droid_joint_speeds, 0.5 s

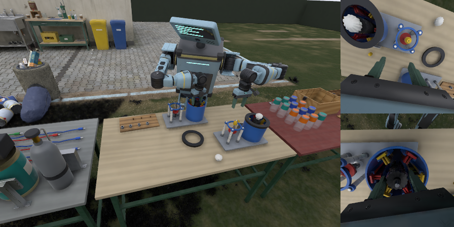R joints 99 6 -91 119 -100 93 75, 278 37 161, 0 0 -100, -62 79 0, 60. L joints 123 64 -94 119 -83 93 84, 418 304 268, 2 0 -100, 48 -88 1, 62. Torso joints 460. Base. Camera 1372 8 833, -79 -13 -59, -19 98 4

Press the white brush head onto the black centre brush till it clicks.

[0.31, 0.35, 0.32, 0.21, 0.46, 0.14, -0.13, 0.45, -0.22, -0.47, -0.07, -0.61, -0.35, -0.41, -0.66, 0.44, -0.001, 0.000, 0.000, 0.000]
